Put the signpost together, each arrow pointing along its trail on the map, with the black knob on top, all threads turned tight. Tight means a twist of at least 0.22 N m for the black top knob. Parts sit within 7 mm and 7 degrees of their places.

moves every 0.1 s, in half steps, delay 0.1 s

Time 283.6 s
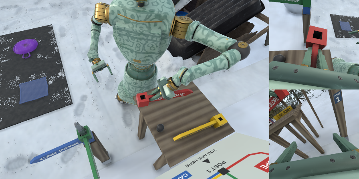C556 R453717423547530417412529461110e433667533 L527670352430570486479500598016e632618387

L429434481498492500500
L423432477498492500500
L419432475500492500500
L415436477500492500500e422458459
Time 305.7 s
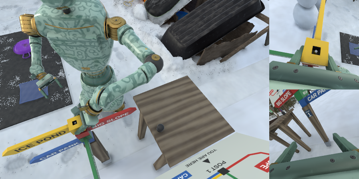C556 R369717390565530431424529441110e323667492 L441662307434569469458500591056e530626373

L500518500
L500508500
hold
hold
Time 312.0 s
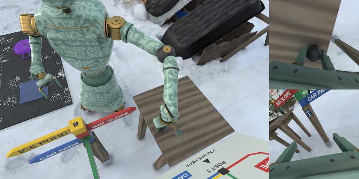C556 R369717389565530431424529441110e323667492 L546700320500600500406500466040e547626391

L486406499500486500500
L474412497500476500500
L462424495502468500500
L454438494502464500500
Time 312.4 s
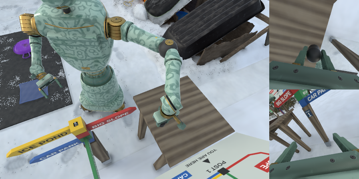C556 R369717390565530431424529441110e323667492 L543680320500600499409500458040e548619393

L446448494500462500500
L442454492500462500500
L442456492500464500500
L442456492500464500500
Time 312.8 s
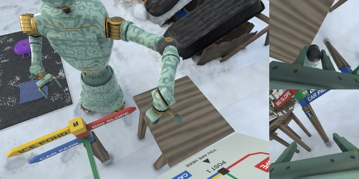C556 R369717390565530430424529441110e323667492 L534669319500600500422500437040e546615390

L440456492500462502500e481476481
L440458492502464502500
L438460492502464500500
L436464491500462500500
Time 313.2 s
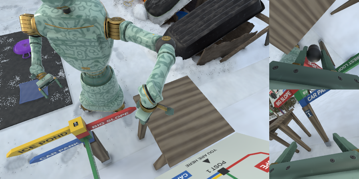C556 R369717390565530431424529441110e323667492 L519659317500600500446500416040e542610385

L434470491500462500500
L432472491500464500500
L430474491500464500500
L430476493500462502500
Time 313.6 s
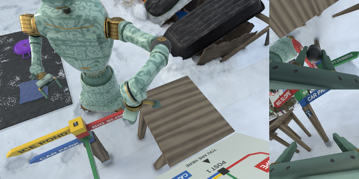C556 R369717390565530431424529441110e323667492 L506652315500600500468500405040e535607379

L432480491500462500500
L430484491500464500500
L428486491500464500500
L428486491500462500500
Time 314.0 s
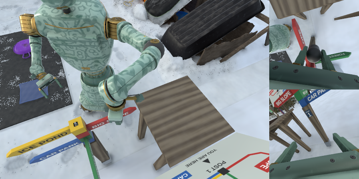C556 R369717390565530431424529441110e323667492 L489647312500600500499500400040e527606373

L430486491500462500500
L428488491498462502500
L428490491498464502500
L430492491500464500500
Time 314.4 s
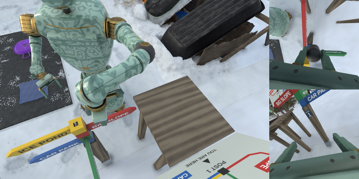C556 R369717390565530431424529441110e323667492 L473645310500600500528500404040e516605367

L428494489500462500500
L428494489500464500500
L428496491500464500500
L430496491498464500500
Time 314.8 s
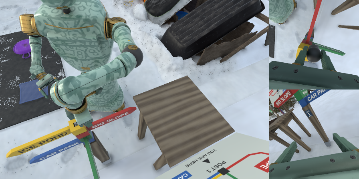C556 R369717390565530431424529441110e323667492 L460644308500600500550500413040e503605362

L438496492498468500500
L448496494500474500500
L460498496500480502500
L472498495498486502500
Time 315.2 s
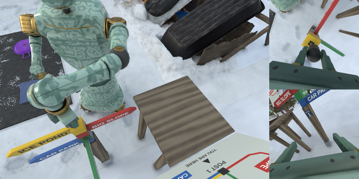C556 R369717390565530431424529441110e323667492 L444643306500600501572500430040e489605360

L486498499498492500500
hold
hold
hold
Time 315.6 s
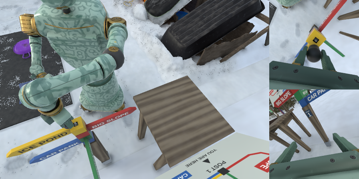C556 R369717390565530431424529441110e323667492 L440643305500600500576500436040e486605359

hold
L510500510
L519500519
L521504521
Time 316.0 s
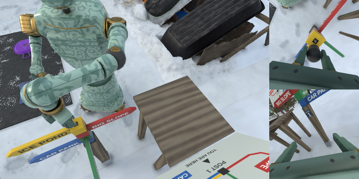C556 R369717390565530431424529441110e323667492 L441643306500600500576500435040e487605359

L517508517502500500500
L508512510
L502514504
L502514502
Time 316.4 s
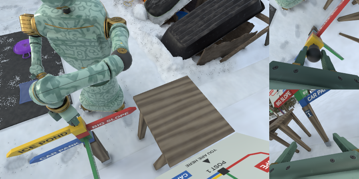C556 R369717390565530431424529441110e323667492 L444645309500600500576500435040e493607360

L502510500
L500506500
hold
hold
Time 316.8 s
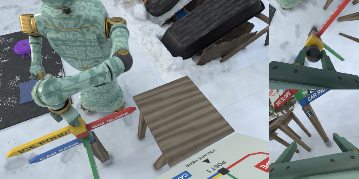C556 R369717390565530431424529441110e323667492 L444648309500600500576500435040e494608359

hold
L500500502
hold
L500504502
L500506502
L500508502
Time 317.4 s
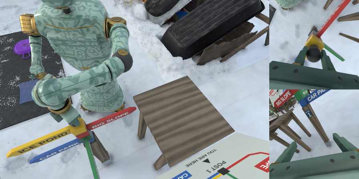C556 R369717390565530431424529441110e323667492 L444648309500600500576500435040e494609359

L500508502
L500510500
L500508500
L500504500
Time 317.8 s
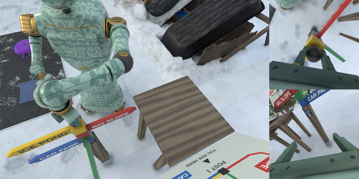C556 R369717390565530431424529441110e323667492 L444650309500600500576500435040e495610359

hold
hold
L500500502500546502500
L500500502500592502500
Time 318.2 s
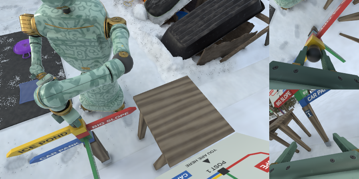C556 R369717390565530431424529441110e323667492 L444651309500600500576500435040e495611359

L500500502500608500500
L498500502500610500500
L498500504500612500500
L498500506500612500500
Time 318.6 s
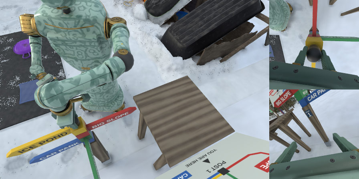C556 R369717389565530431424529441110e323667492 L444651309500600500513500401040e495607360

L498500508500612500500
L498500508500612500500
L498500510500612500500
L498500510500612500500e504498502
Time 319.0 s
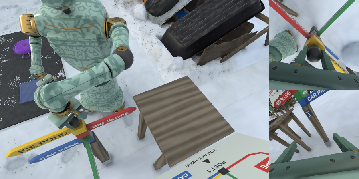C556 R369717389565530431424529441110e323667492 L444651308500600500436500423040e495604360

L500500512502612500500
L501500514502612500500
L503500514502612500500
L503500514502610500500
